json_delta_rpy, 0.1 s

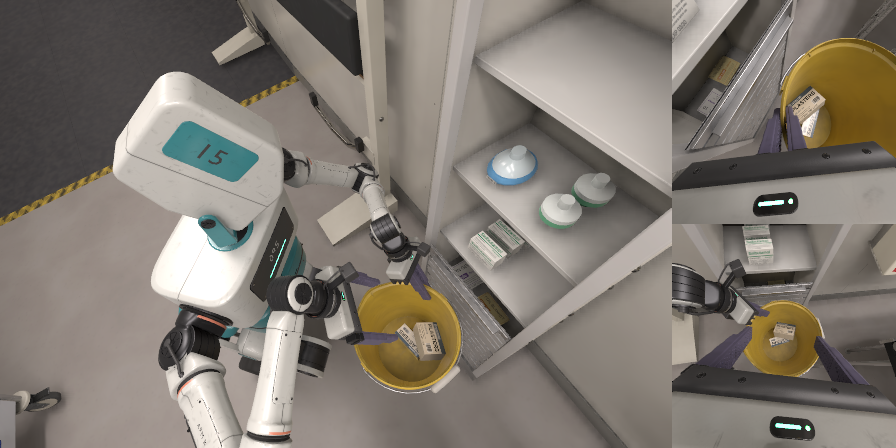R 399 -48 804, 50 28 -82, 49 -87 0, 116. L 490 90 587, 48 -24 -84, -19 -97 17, 9. Camera 479 -263 1549, -27 46 -85, 95 27 -16

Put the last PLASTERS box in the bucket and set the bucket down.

{"right": {"position": {"x": 0.3, "y": 0.2, "z": 1.3}}, "left": {"position": {"x": -11.5, "y": 5.4, "z": 19.3}, "rotation": {"roll": -0.8, "pitch": 1.4, "yaw": -0.6}, "grip": 0.00}}
